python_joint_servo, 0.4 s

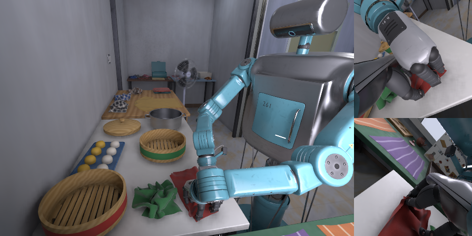R joints 55 2 -65 68 59 -55 -26, 487 100 800, 1 3 -100, 25 97 3, 0, tips 15 38 125, 22 49 125, 4 48 125. L joints 57 6 -35 45 68 -80 -82, 548 73 795, 0 -2 -100, 12 99 -2, 51, tips 15 -14 124, 21 -80 125, 4 -80 125. Torso joints 304. Base. Camera 793 428 1274, -41 -84 -36, -90 42 3
right.servo_j([0.963, 0.042, -1.130, 1.180, 1.022, -0.959, -0.446])
right.gripper.move(0.000)
right.move_thumb(0.015, 0.038, 0.125)
right.move_index(0.022, 0.049, 0.125)
right.move_middle(0.004, 0.048, 0.125)
left.servo_j([0.990, 0.109, -0.610, 0.788, 1.179, -1.404, -1.426])
left.gripper.move(0.051)
left.move_thumb(0.015, -0.014, 0.124)
left.move_index(0.021, -0.080, 0.125)
left.move_middle(0.004, -0.080, 0.125)
torso.move(0.304)
base.move(0.000, 0.000, 0.000)

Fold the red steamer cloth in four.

right.servo_j([0.963, 0.042, -1.129, 1.179, 1.023, -0.959, -0.447])
right.move_thumb(0.019, 0.069, 0.111)
right.move_index(0.018, 0.029, 0.116)
right.move_middle(0.005, 0.040, 0.120)
left.servo_j([1.030, 0.089, -0.610, 0.695, 1.191, -1.416, -1.504])
left.gripper.move(0.038)
left.move_thumb(0.015, -0.019, 0.124)
left.move_index(0.021, -0.072, 0.125)
left.move_middle(0.004, -0.073, 0.125)
